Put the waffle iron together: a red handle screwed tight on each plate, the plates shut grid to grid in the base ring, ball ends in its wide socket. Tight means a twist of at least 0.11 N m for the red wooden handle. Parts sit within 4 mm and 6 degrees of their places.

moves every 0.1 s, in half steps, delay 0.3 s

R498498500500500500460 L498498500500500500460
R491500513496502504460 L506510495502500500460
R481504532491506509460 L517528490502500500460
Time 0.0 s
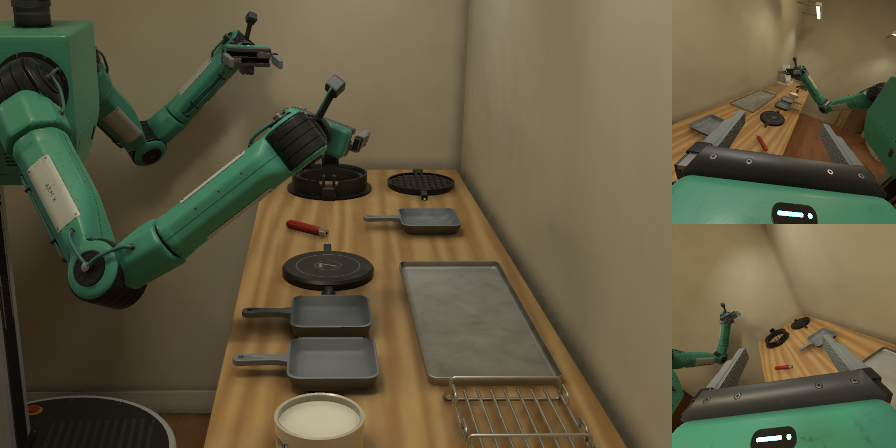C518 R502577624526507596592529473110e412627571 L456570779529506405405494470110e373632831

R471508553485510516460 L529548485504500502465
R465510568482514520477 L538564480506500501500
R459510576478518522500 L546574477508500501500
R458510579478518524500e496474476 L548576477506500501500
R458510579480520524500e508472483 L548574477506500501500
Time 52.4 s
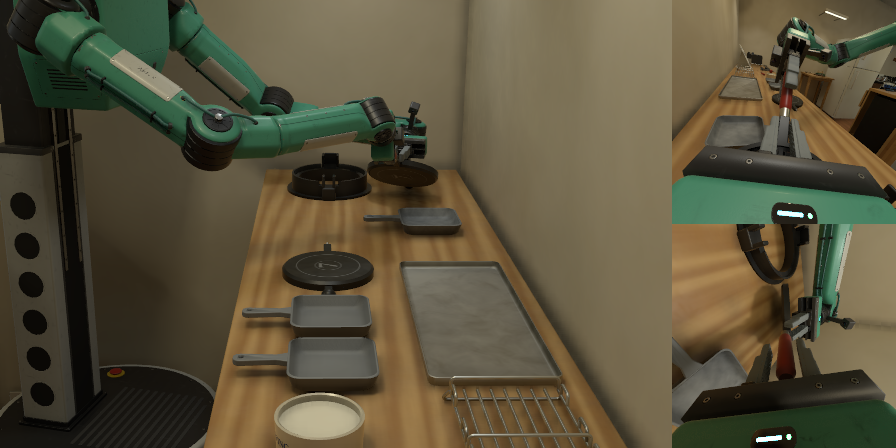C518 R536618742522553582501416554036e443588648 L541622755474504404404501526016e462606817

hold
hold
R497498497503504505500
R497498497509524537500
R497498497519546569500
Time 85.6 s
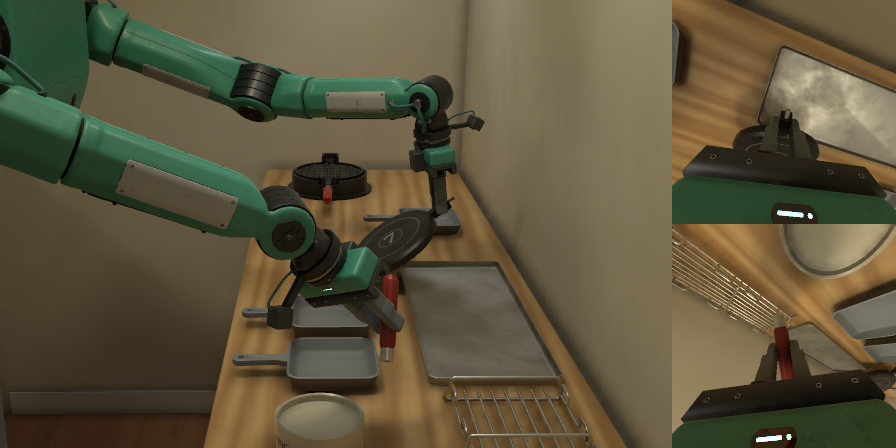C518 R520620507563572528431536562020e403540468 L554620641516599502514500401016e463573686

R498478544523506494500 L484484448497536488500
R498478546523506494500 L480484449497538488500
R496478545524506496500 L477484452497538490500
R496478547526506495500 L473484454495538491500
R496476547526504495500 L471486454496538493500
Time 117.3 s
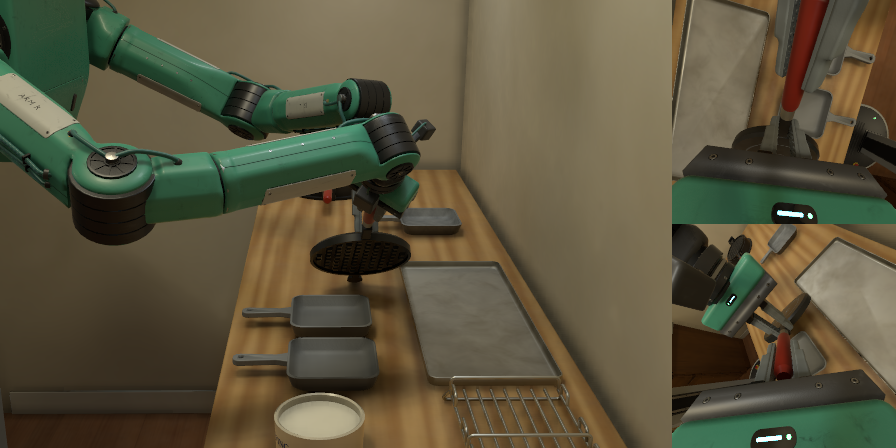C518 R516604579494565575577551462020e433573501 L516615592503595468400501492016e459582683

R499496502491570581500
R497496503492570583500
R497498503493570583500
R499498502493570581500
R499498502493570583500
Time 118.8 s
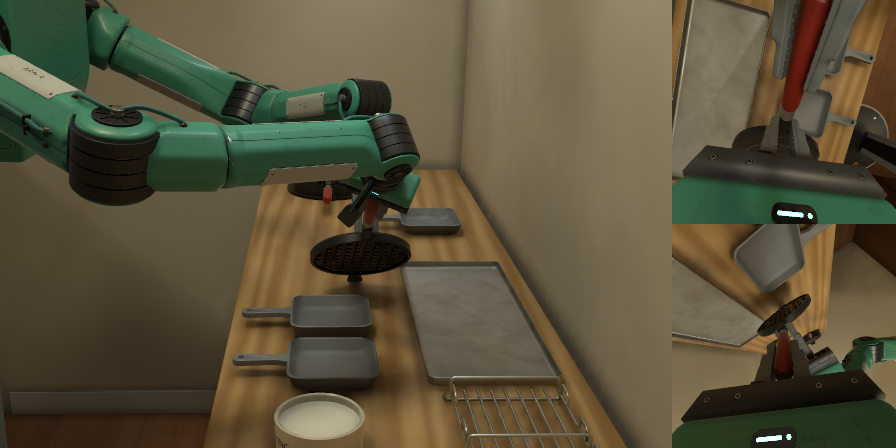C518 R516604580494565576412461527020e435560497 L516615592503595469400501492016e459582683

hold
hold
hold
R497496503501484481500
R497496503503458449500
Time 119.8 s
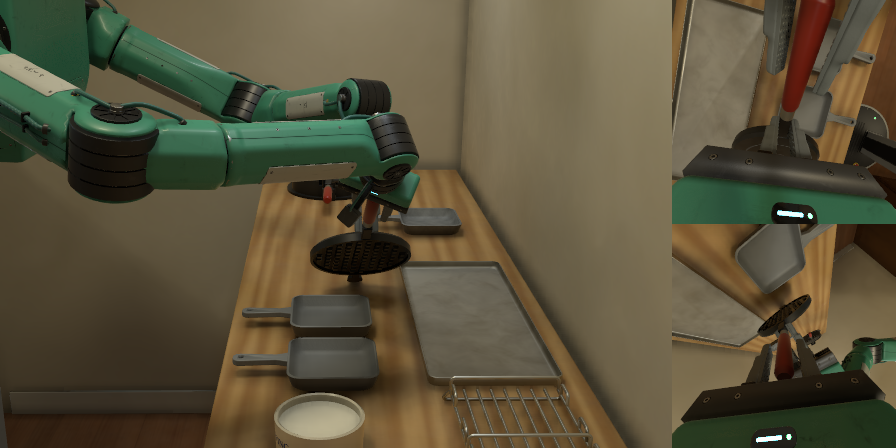C518 R516604579494565576407468520036e435559497 L516615592503595468400501492016e459582684

R497496503507430417500
R495496504507430417500
R497498503507430417500
R497498503507428417500
R496498501507428417500
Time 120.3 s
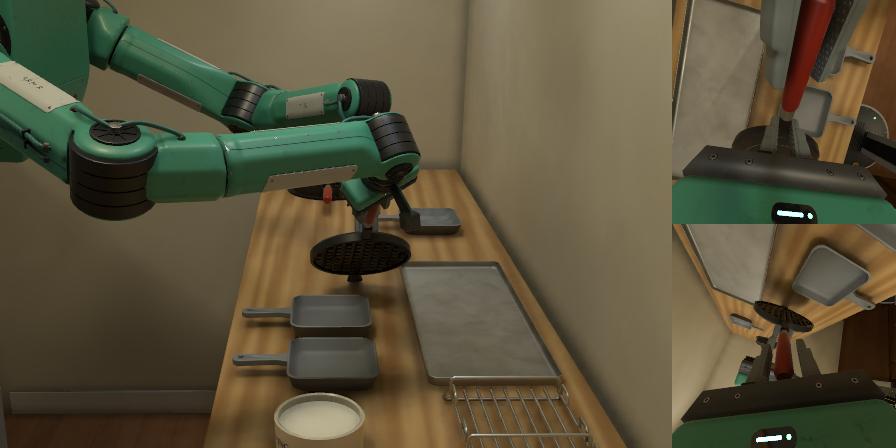C518 R516604580494565575423545454036e435565498 L516615592503595468400501492016e459582684

R496496501507430417500
R496498501507430417500
R496498501505430418500
R496498501505430418500
R497498503507428417500
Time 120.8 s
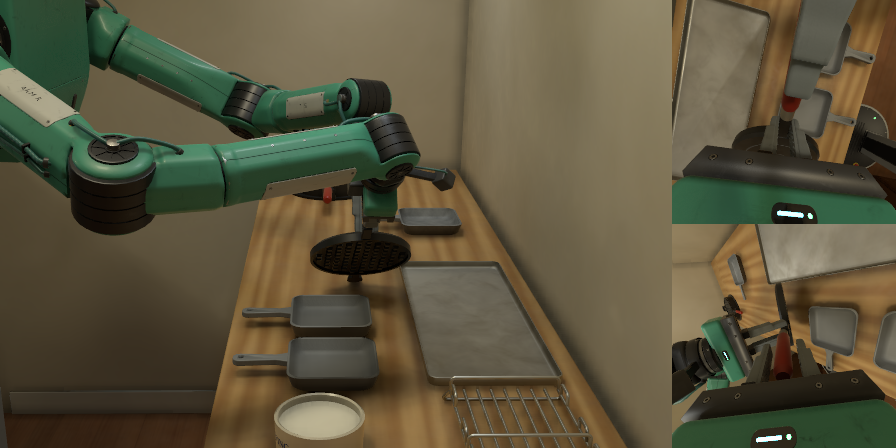C518 R516604579493565575501576435036e434570500 L516615592503595468400501492016e459582684

R497496503507428417500
R497498503507428417500
R497498503507430417500
R499498502507428417500
R498498501507428417500
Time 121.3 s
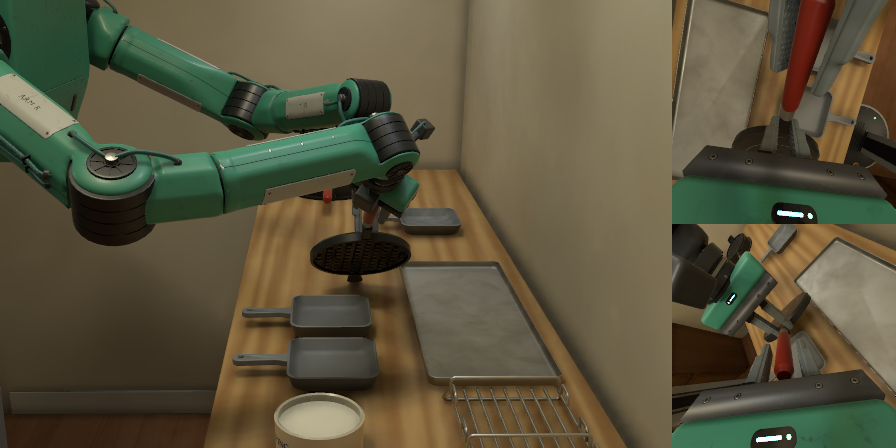C518 R516604579494566575588538474036e433573501 L516615592503595468400501492016e459582684

R497498503507430417500
R497498503507430417500
R499496502505428418500
R499496502505428418500
R497496503505444436500
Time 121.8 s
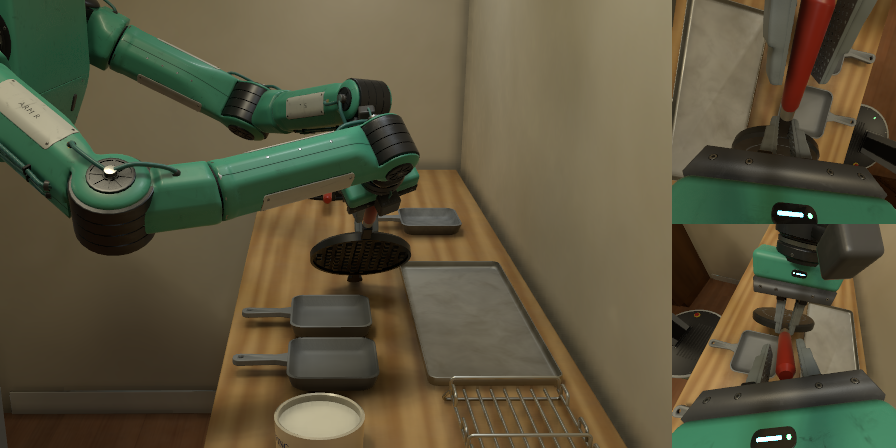C518 R516604579494566575592474530036e433577503 L516615592503595468400501492016e459582683

R497498503503472466500
hold
hold
hold
hold
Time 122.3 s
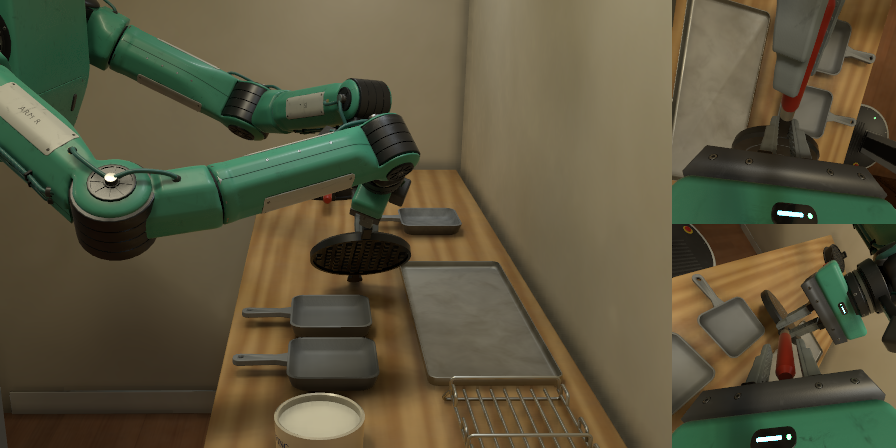C518 R516604580494565575537431563036e433579504 L516615592503595468400501492016e459582683

R496496501500500500464
hold
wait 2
R496498501497504505500
R496498501497528534500
R496498501495554564500
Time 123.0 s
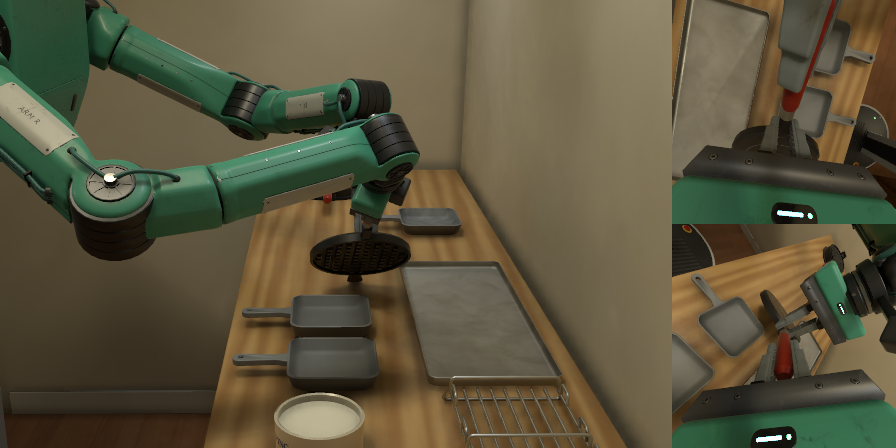C518 R516604580494565576537431562020e433579504 L516615592503595469400501493016e459582683

R496498501492568579500
R496498501493570583500
R496498501493572583500
R496498501492572583500
R496498501492572583500
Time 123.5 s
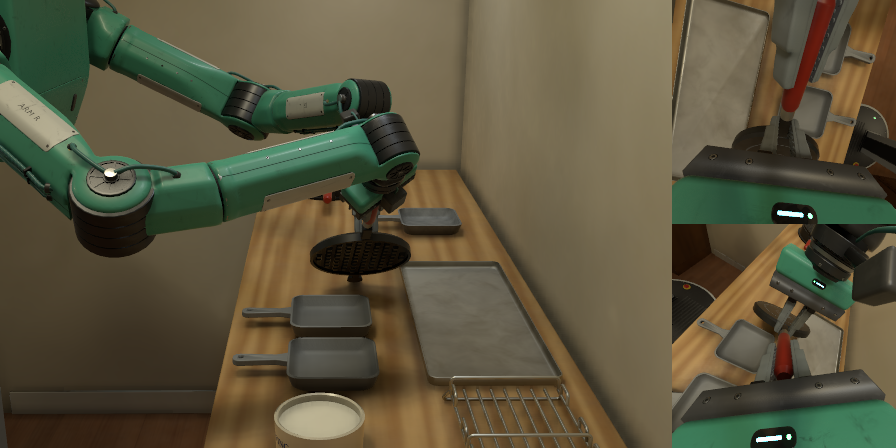C518 R516604580494565575576454546020e433578503 L516615592503595468400501493016e459582683

R496498501493570583500
R496498501493570583500
R496498501492572583500
R497496503492570583500
R497496503492572583500e508478498
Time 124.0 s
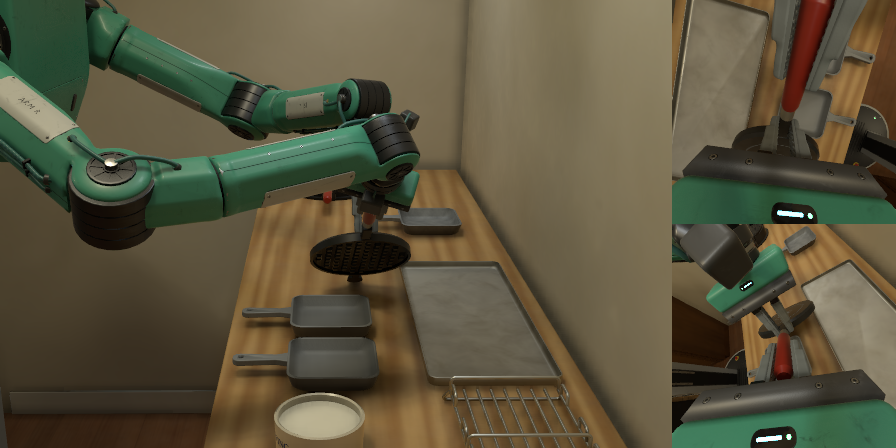C518 R516604579494565576592533479020e433575502 L516615592503595469400501493016e459582683

R497498503492570583500
R497498503493570583500
R497498503493572583500
R497498503492570583500
R497498503492570583500
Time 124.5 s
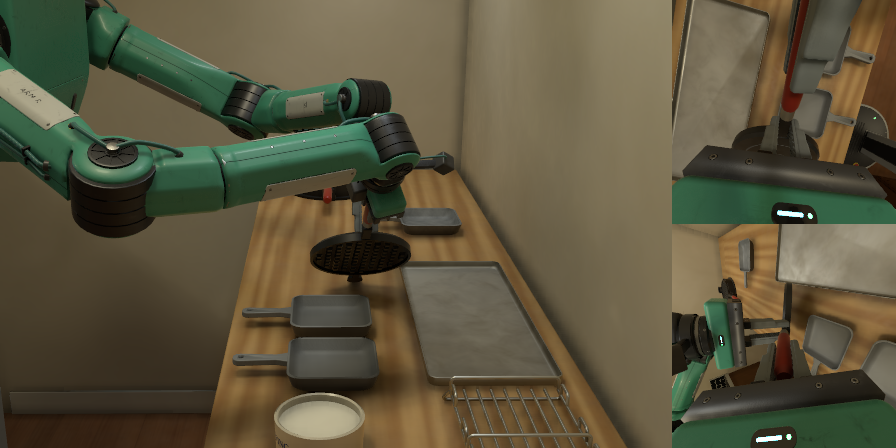C518 R516604580493565576520575437020e434571500 L516615592503595468400501492016e459582683

R497498503493570581500
R497498503492572583500
R499498502492570583500
R499498502493570583500
R496498501493570581500
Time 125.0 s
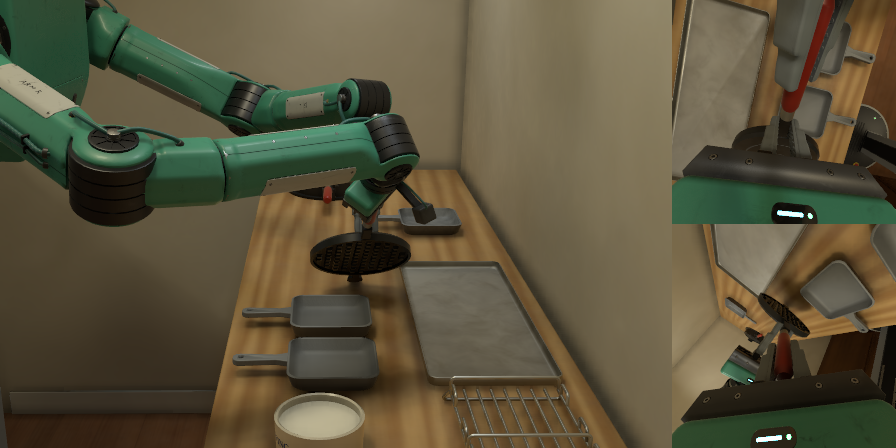C518 R516604580494565576437556447020e434567499 L516615592503595469400501493016e459581683

R496498501491570581500
R496498501492572583500
R498498501492572583500
R498498501492566577516
R498498501495542549500
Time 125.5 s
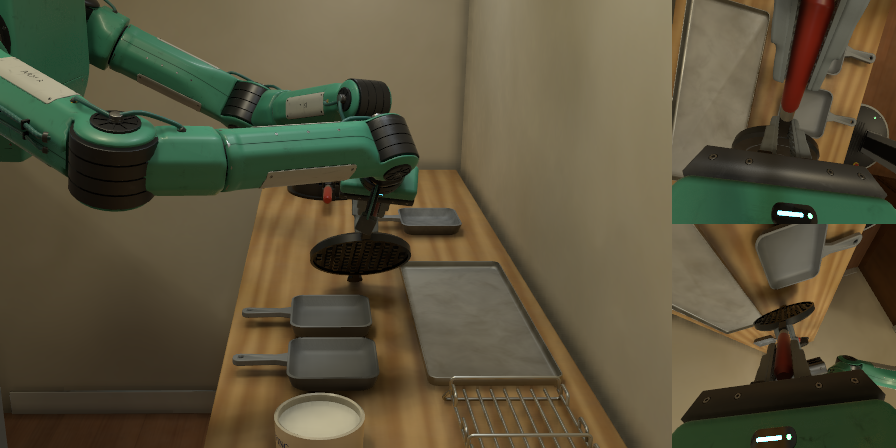C518 R516604580494565576402482508020e435562497 L516615592503595469400501493016e459581683

R497496503497516519500
hold
R497496503500496494500
R497498503503472466500
R497498503505446436500
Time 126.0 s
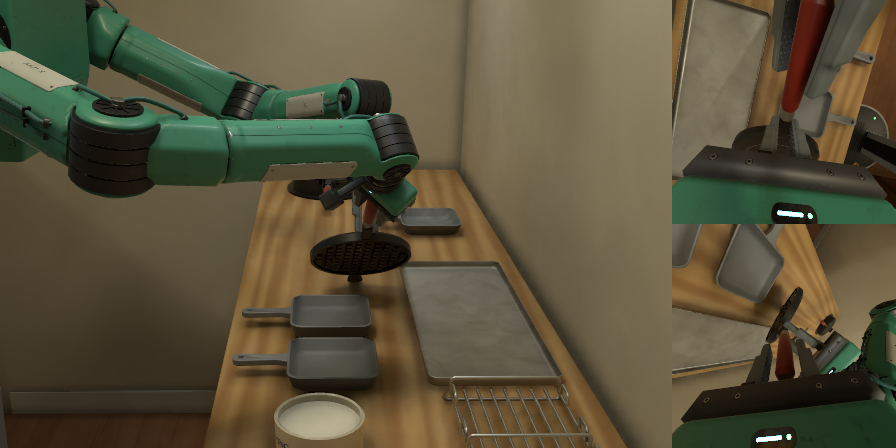C518 R516604580494566575429444543036e436558497 L516615592503595468400501492016e459582684

R497498503506432422500
R497496503505428418500
R497496503505430418500
R497498503507430417500
R497498503507428417500
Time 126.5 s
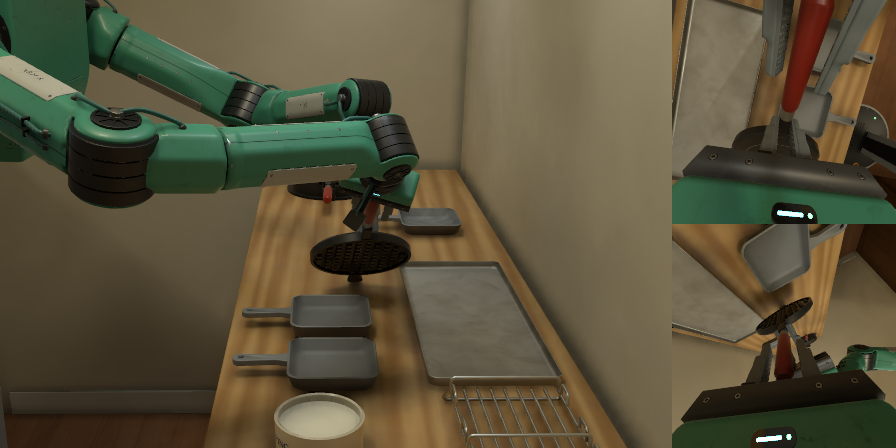C518 R516604580494565576402482508036e435561497 L516615592503595468400501492016e459582684

R497498503507428417500
R497496503507430417500
R496498501507430419500
R496496501505430418500
R496496501507430417500
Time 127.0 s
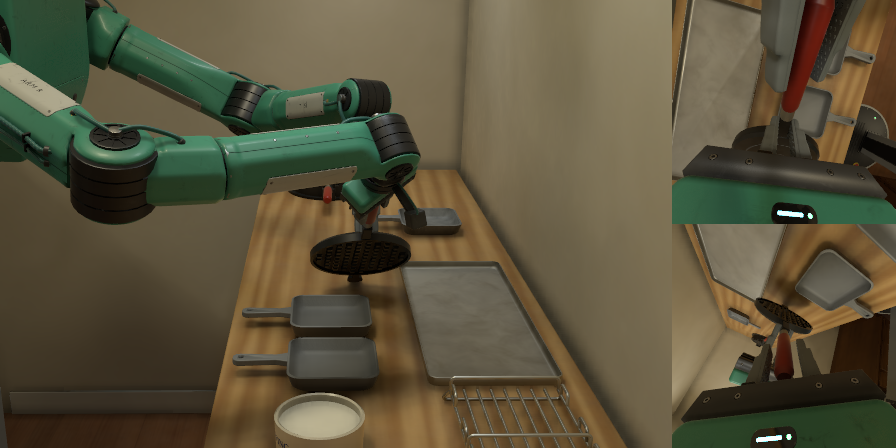C518 R516604580493565576430551450036e435566499 L516615592503595468400501492016e459581684

R497498503507430417500
R497498503507430417500
R497498503507428417500
R496498501505428418500
R496496501507430417500
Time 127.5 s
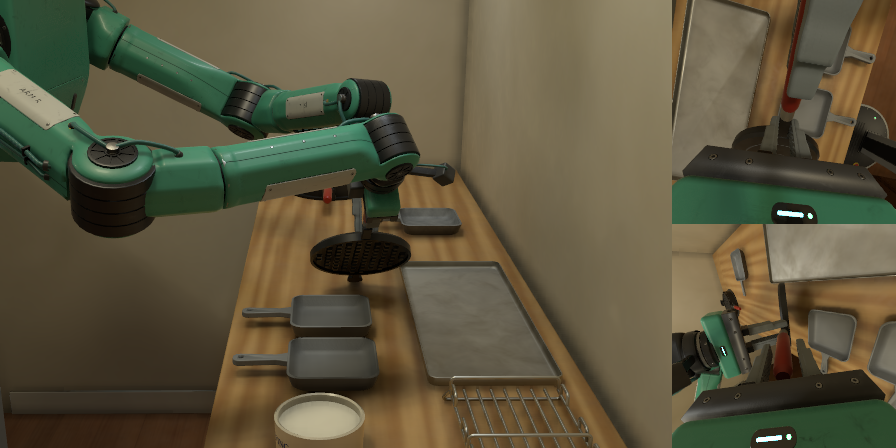C518 R516604580494565575520575437036e434570500 L516615592503595468400501492016e459582684

R496498501507430417500
R497500503507428417500
R499496502507428417500
R499498502507428417500
R497498503507430417500
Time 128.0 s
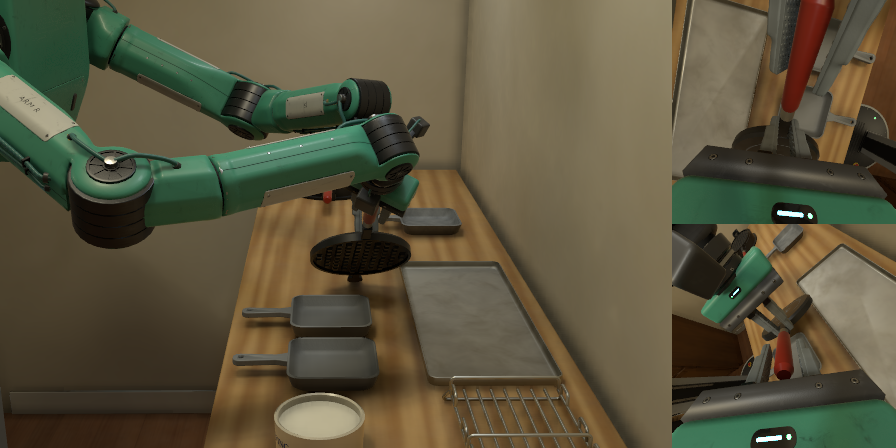C518 R516604579494566575593532480036e433574502 L516615592503595468400501492016e459581684

R497498503507430417500
R497496503507430417500
R497496503505430418500
R499498502506432422500
R499498502503456451500
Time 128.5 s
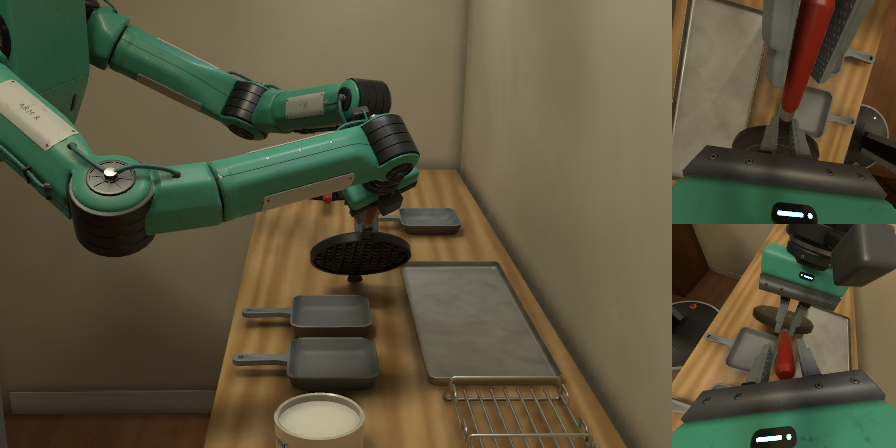C518 R516604579494565575582461541036e433578503 L516615592503595468400501492016e459581683

R497498503501484481500
hold
R496496501
hold
hold
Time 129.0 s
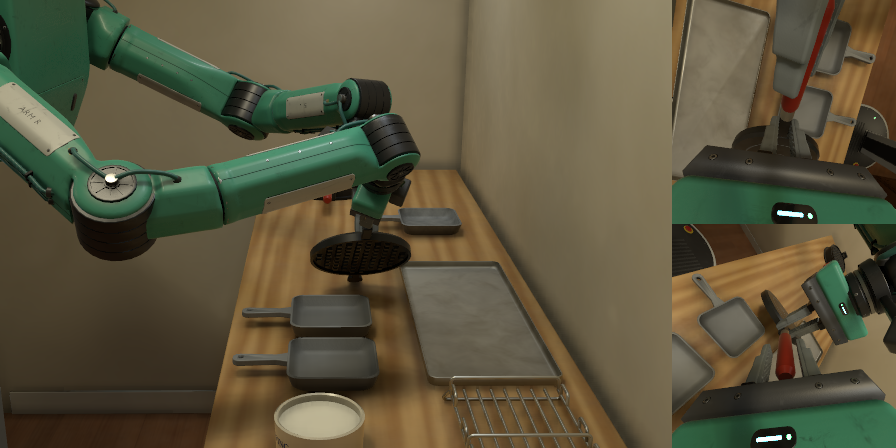C518 R516604580494566575537431563036e433579505 L516615592503595468400501492016e459581683

R499496502
hold
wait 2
R497496503500500500464
hold
hold
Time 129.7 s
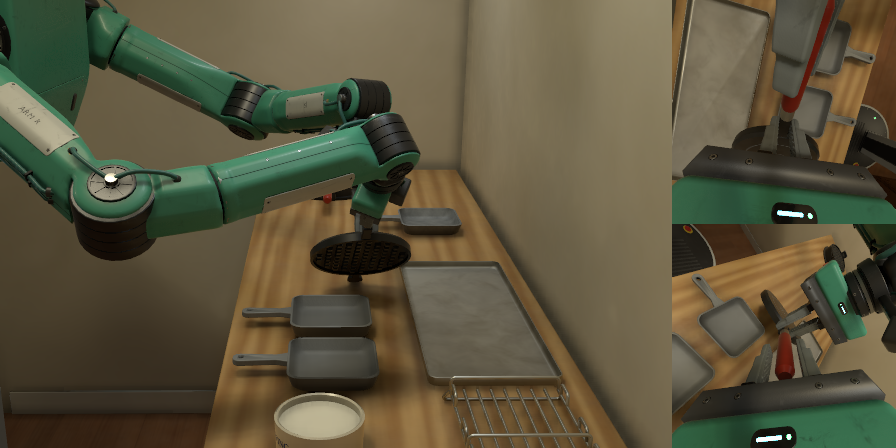C518 R516604580494566575538432563036e433579505 L516615592503595468400501492016e459581683

hold
R496498501498514517500
R496498501496540547500
R496498501494562570500
R496498501492570579500
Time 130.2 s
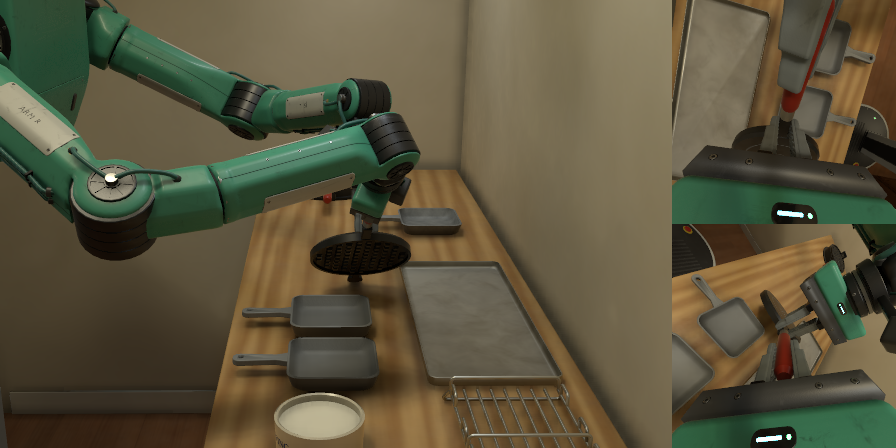C518 R516604580494565575539432562020e433579505 L516615592503595468400501493016e459581683

R496498501493570581500
R496498501493570583500
R496498501495554564500
R496498501497528534500
hold
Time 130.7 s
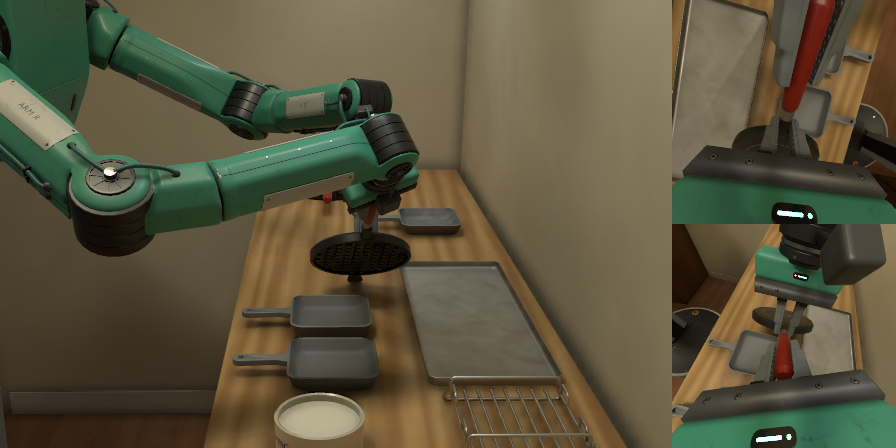C518 R516604580494565575591472531021e433577503 L516615592502595469400500493016e459581683

R497496503499502502500
hold
hold
L499496502499498498540
R496498501
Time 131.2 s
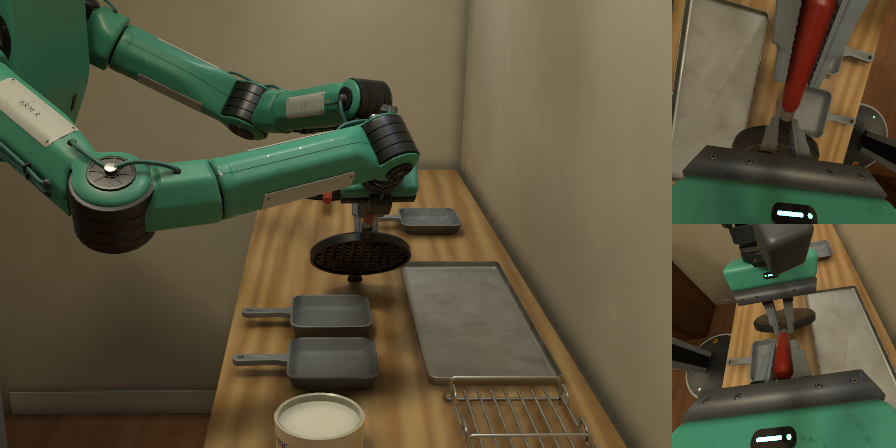C518 R516604580494565575600500508020e433576503 L516615592502595468400500493016e459581683

hold
hold
hold
hold
L496490509501498496500
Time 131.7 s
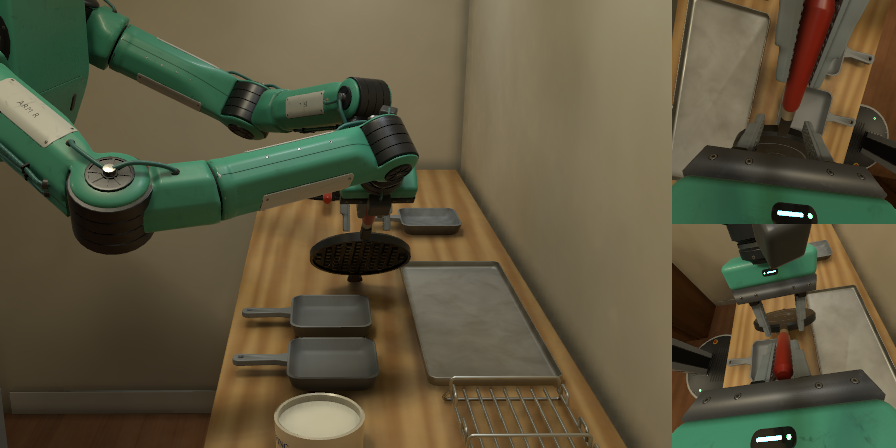C518 R516604579494565576600500507020e433576502 L516615592503595468400501493056e459581684

R495496504498500501500 L495476520503494489500
R486494504497508503500 L486464539503492481500
R468492505496522507500e475498468 L471454560501496473500
R456492506497532511500e460498453 L463456576499498467500
R452492507497534511500 L461462583497500466500
R455492508497534511500 L464474582492500465500
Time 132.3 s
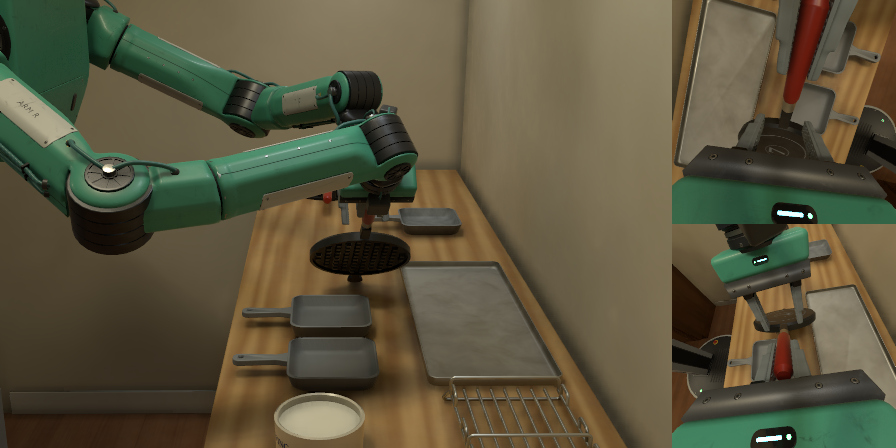C518 R515604580495566575600501505020e432576502 L515611596512595470401509489056e459581689

R457492510499534511500 L473484582491500465500
R458492513499532511500 L474492573487502468500
R456492514499534513500 L474498563483504469500
R457492516499534513500 L471508552482506472500
R459492517501534512500 L468516542481506474500
